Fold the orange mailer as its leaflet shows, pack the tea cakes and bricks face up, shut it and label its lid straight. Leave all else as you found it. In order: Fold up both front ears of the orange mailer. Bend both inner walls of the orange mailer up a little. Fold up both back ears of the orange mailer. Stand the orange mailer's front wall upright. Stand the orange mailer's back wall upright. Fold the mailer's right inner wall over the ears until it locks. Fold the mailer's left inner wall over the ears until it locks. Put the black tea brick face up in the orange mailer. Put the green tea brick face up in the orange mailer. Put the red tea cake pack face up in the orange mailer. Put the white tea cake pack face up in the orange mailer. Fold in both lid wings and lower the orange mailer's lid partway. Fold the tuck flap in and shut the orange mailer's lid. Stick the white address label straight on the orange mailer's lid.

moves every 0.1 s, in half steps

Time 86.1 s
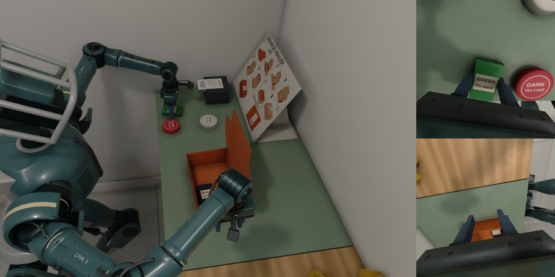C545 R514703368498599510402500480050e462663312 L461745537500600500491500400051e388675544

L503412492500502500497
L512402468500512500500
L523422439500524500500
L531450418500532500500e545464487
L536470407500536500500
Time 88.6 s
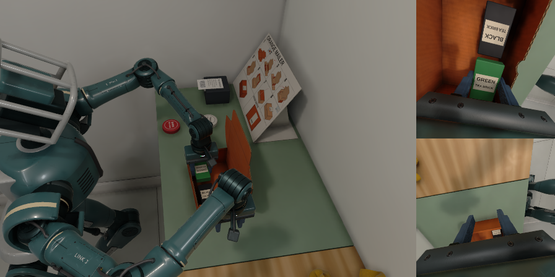C545 R514703368498599510402500480050e462663312 L494738443500600500402500480051e447667499

L499538494
L501522490
L501510492
hold
hold
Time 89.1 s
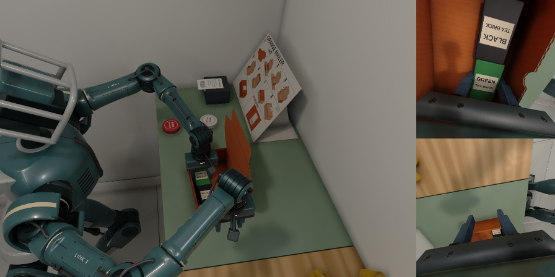C545 R514703368498599510402500480050e462663312 L494744442500600500402500480051e448670498

L500500500500500500506
hold
hold
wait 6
L498500500
hold
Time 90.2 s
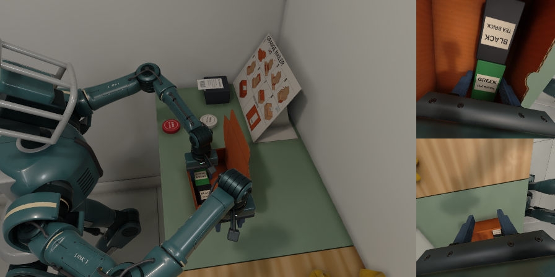C545 R514703368498599510402500480050e462663312 L494744442500600500402500480057e448670498

hold
hold
L500458502
L500414502e488454503
L500390500e484440502
L496396504500498498500
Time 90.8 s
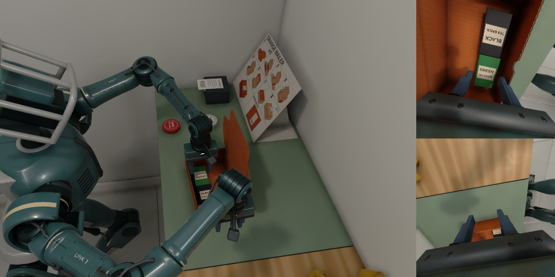C545 R514703368498599510402500480050e462663312 L494730442500600500402500480057e446662499

L487416526498488496500
L476438549493476495500
L467468566491470493500
L466490570489468491500
L466502572489466491500e435502578
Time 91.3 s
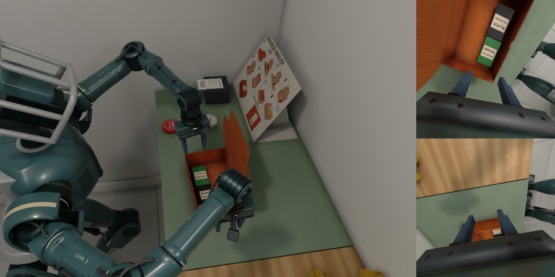C545 R514703368498599510402500480050e462663312 L488716455507600494408504460057e434657514

L466504572491466491500e430504573
L464504573491466491500e425510569
L466502572491466491500e423516563
L466502574491466491500e418520560
L464504575491466491540e416524554
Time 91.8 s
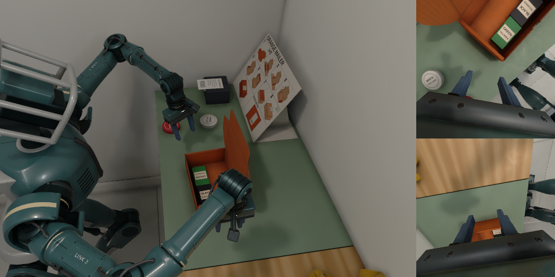C545 R514703368498599510402500480050e462663312 L479717474518598489426507433057e414660532

L466506572489466491540
L466508572489466491540
L466514574491466491533
L466520572491468491500
L466526572491468491500
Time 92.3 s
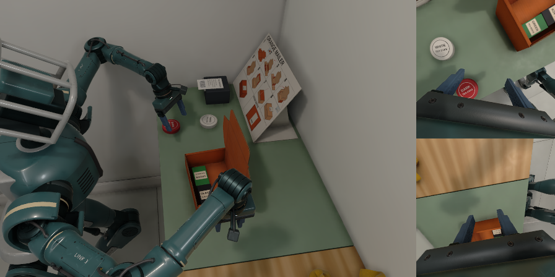C545 R514703368498599510402500480050e462663312 L469719494531594488451505413096e390670543

L464528575491466491500
L464526573491466491500
L468524568491468491500
L479516543493480495500
hold
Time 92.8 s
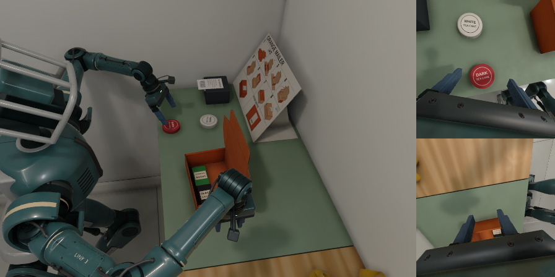C545 R514703368498599510402500480050e462663312 L461726511541591490477500403102e369681544

hold
hold
hold
hold
L502534502
L502566502
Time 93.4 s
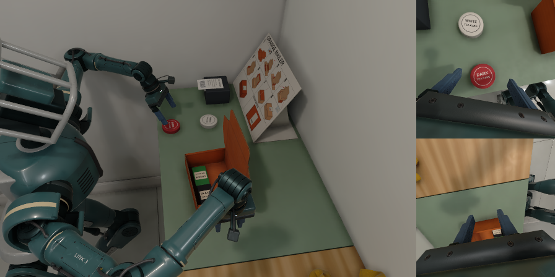C545 R514703368498599510402500480050e462663312 L461728511541591490477500403102e369682544

L500576502
L500566500
L500548500
L498530500500500500469
L500514500
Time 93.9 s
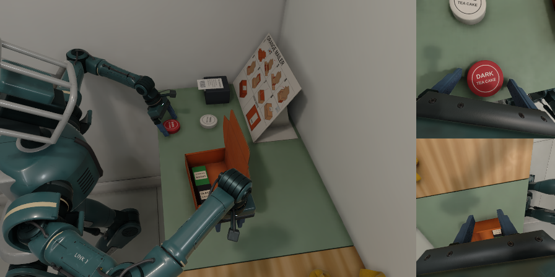C545 R514703368498599510402500480050e462663312 L461743511541591490477500403102e370683544

L500506500
hold
L500498500
hold
hold
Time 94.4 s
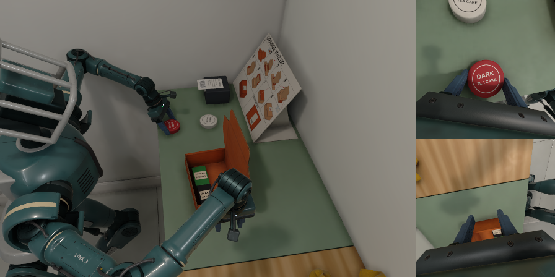C545 R514703368498599510402500480050e462663312 L461744511541591490477500403073e370683544

hold
L500454498
L503412494500498500500
L513400472500496500500
L526418449500492500500
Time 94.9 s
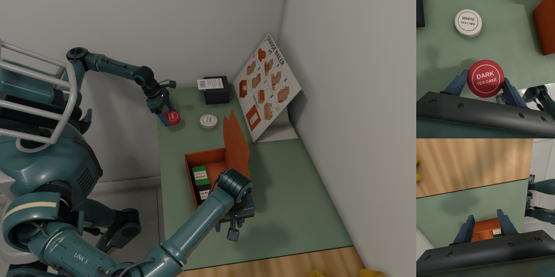C545 R514703368498599510402500480050e462663312 L463728507541591491479500402073e371681544

L538440427500488500500e578452499
L544454412500486500500e596438493
L546466410502486500500e605438482
L547474406500486500500e609442471
L551482405498486500500e612448459
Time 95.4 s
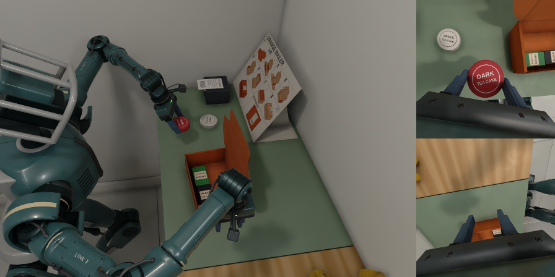C545 R514703368498599510402500480050e462663312 L475717484542591497492500400073e397667541

L551488405498488500500e609454449
L551492403500488500500e607456437
L551492405500486498500
L551494405500486498500
L553496405498488500500
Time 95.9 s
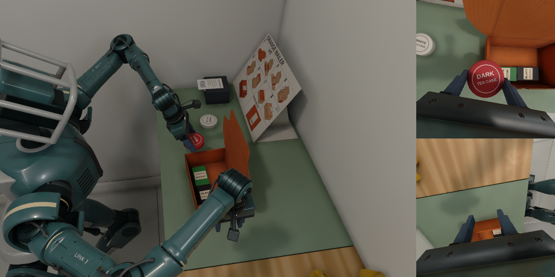C545 R514703368498599510402500480050e462663312 L489716459542591502504501400073e424656523

L553494405498488500500e578480410
L551494405500488498500e570482405
L551492405500488498500e563488402
L551494405500488500500e557498401
L552498407500488500500e551506397
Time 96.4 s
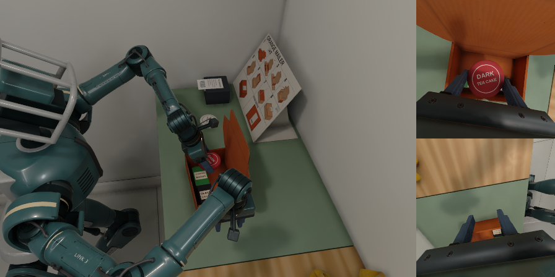C545 R514703368498599510402500480050e462663312 L503714434541591507516500401073e443653498

L552510411500488498500e543514398
L549540436500490498500e535530419
L542572463500494498500e528544446
L533590488e521550471
L524590499e516548484
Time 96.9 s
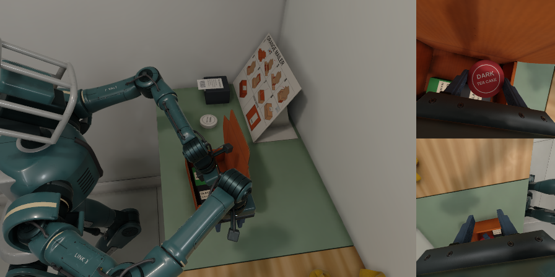C545 R514703368498599510402500480050e462663312 L514729422541591510522500403073e452661479

L515580504e511544495
L509566505e508534497
L502548504
L500530502
L500514500
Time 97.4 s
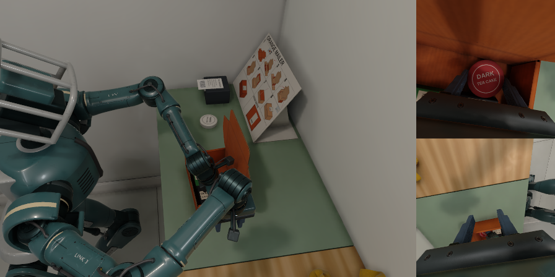C545 R514703368498599510402500480050e462663312 L515743422541591509522500402073e454670477

hold
hold
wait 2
L500498500500500500506
hold
hold
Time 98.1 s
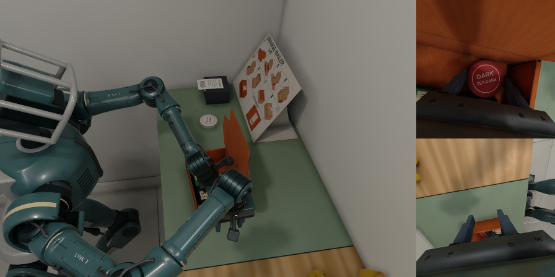C545 R514703368498599510402500480050e462663312 L515743422541591509522500402079e454670477

hold
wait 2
L490458499
L479414496
L475392497e484438514
L474398503500498502500e482442514
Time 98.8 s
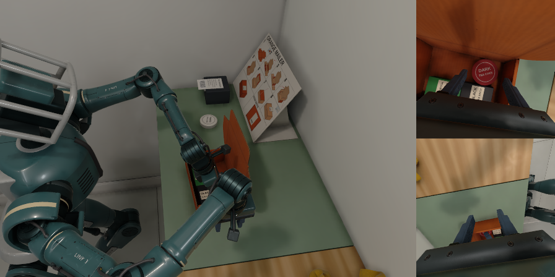C545 R514703368498599510402500480050e462663312 L512726422542590509522500402079e452662480

L473418529500494502500e477450531
L473440560500488500500e472460554
L474466588500484500500e470474570
L476490602500480500500e467486578
L476504607500480500500e465496579
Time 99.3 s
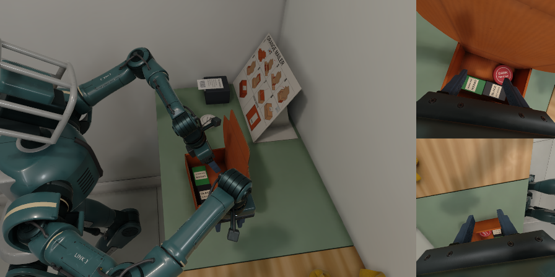C545 R514703368498599510402500480050e462663312 L505715441540590514534500406079e445653494

L476506607500480500500e461498577
L476504607500480502500e458500573
L476504607500480502500e456504570
L476504607500480500500e451506566
L478504605500480500500e449508562
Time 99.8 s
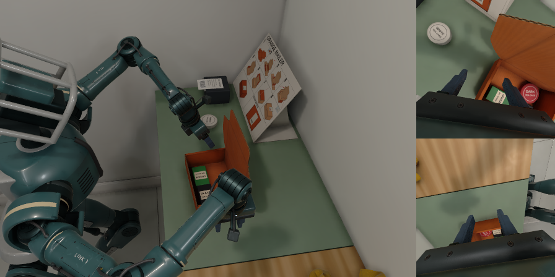C545 R514703368498599510402500480050e462663312 L498716470537591521551499414079e433653514

L478504607500480500500e448512558
L478506609502480502522e448514554
L488512608502480502500e453516546
L502518604500482500500e462520537
L516524603500482500500e473520527
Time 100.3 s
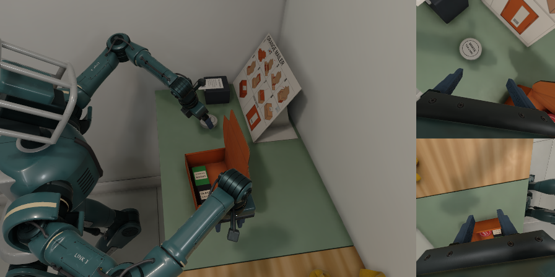C545 R514703368498599510402500480050e462663312 L496719498532591527565500424101e420657528

L522530602500482500500
L528530599500484500500
L527530594502484500500
L517518560
L506506519
